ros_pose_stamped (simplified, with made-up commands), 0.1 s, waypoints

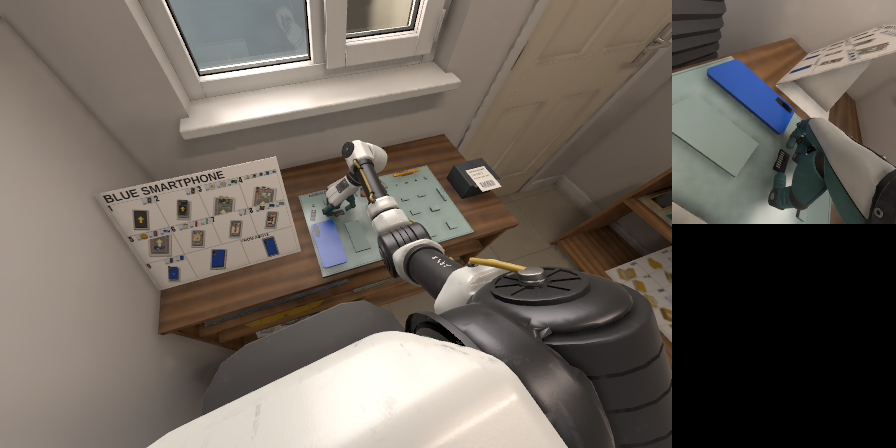R 500 -235 16, 0 -1 -100, 1 100 -1, 24, tips 16 20 106, 17 74 107, 6 44 75, -10 40 66, -21 39 59. Base. Camera 65 -31 708, 49 -21 -85, -39 -92 1
pose: {position: {x: 0.5000, y: -0.2351, z: 0.0164}, orientation: {x: -0.003, y: -1.000, z: 0.005, w: 0.000}}
gripper: {position: 0.0241}
thumb: {thumb_x: 0.0163, thumb_y: 0.0197, thumb_z: 0.1063}
index: {index_x: 0.0165, index_y: 0.0740, index_z: 0.1075}
middle: {middle_x: 0.0065, middle_y: 0.0436, middle_z: 0.0746}
ring: {ring_x: -0.0097, ring_y: 0.0404, ring_z: 0.0659}
little: {little_x: -0.0209, little_y: 0.0394, little_z: 0.0593}
base: {forward: 0.0000, left: 0.0000, turn_left: 0.000}

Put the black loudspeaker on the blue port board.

pose: {position: {x: 0.5018, y: -0.2343, z: 0.0106}, orientation: {x: -0.003, y: -1.000, z: 0.005, w: 0.001}}
gripper: {position: 0.0235}
thumb: {thumb_x: 0.0162, thumb_y: 0.0195, thumb_z: 0.1064}
index: {index_x: 0.0165, index_y: 0.0742, index_z: 0.1076}
middle: {middle_x: 0.0065, middle_y: 0.0437, middle_z: 0.0747}
ring: {ring_x: -0.0098, ring_y: 0.0404, ring_z: 0.0663}
little: {little_x: -0.0211, little_y: 0.0394, little_z: 0.0583}
base: {forward: 0.0000, left: -0.0002, turn_left: 0.000}
